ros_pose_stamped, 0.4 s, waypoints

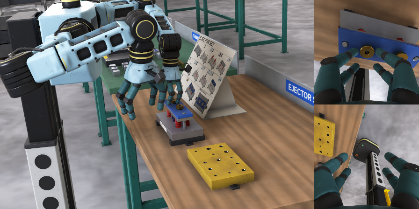R 245 -435 1117, -7 12 -99, -86 -51 0, 70, tips 19 -44 131, 19 43 131, -19 43 131, -19 -43 131. L 363 96 946, -8 -3 -100, 37 -93 0, 31, tips 19 24 131, 19 -24 131, -19 -23 131, -19 23 131. Base. Camera 227 -1544 1521, 5 94 -34, 99 -8 -8
right_pose: {position: {x: 0.2446, y: -0.4350, z: 1.1171}, orientation: {x: -0.868, y: 0.491, z: 0.061, w: 0.036}}
right_gripper: {position: 0.0704}
right_thumb: {thumb_x: 0.0188, thumb_y: -0.0435, thumb_z: 0.1305}
right_index: {index_x: 0.0186, index_y: 0.0430, index_z: 0.1310}
right_middle: {middle_x: -0.0186, middle_y: 0.0428, middle_z: 0.1310}
right_ring: {ring_x: -0.0186, ring_y: -0.0429, ring_z: 0.1309}
left_pose: {position: {x: 0.3630, y: 0.0958, z: 0.9463}, orientation: {x: 0.981, y: 0.188, z: -0.043, w: 0.007}}
left_gripper: {position: 0.0314}
left_thumb: {thumb_x: 0.0185, thumb_y: 0.0240, thumb_z: 0.1314}
left_index: {index_x: 0.0186, index_y: -0.0237, index_z: 0.1311}
left_middle: {middle_x: -0.0186, middle_y: -0.0235, middle_z: 0.1310}
left_ring: {ring_x: -0.0186, ring_y: 0.0228, ring_z: 0.1307}
base: {forward: 0.0000, left: 0.0000, turn_left: 0.000}

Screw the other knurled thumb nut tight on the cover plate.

right_pose: {position: {x: 0.2446, y: -0.4349, z: 1.1171}, orientation: {x: -0.868, y: 0.491, z: 0.060, w: 0.035}}
right_gripper: {position: 0.0707}
right_thumb: {thumb_x: 0.0188, thumb_y: -0.0437, thumb_z: 0.1305}
right_index: {index_x: 0.0186, index_y: 0.0432, index_z: 0.1310}
right_middle: {middle_x: -0.0186, middle_y: 0.0429, middle_z: 0.1310}
right_ring: {ring_x: -0.0186, ring_y: -0.0435, ring_z: 0.1309}
left_pose: {position: {x: 0.3754, y: 0.0848, z: 0.9467}, orientation: {x: 0.775, y: 0.630, z: -0.032, w: 0.025}}
left_gripper: {position: 0.0312}
left_thumb: {thumb_x: 0.0185, thumb_y: 0.0235, thumb_z: 0.1309}
left_index: {index_x: 0.0186, index_y: -0.0236, index_z: 0.1308}
left_middle: {middle_x: -0.0186, middle_y: -0.0229, middle_z: 0.1305}
left_ring: {ring_x: -0.0186, ring_y: 0.0224, ring_z: 0.1307}
base: {forward: 0.0001, left: -0.0001, turn_left: 0.000}
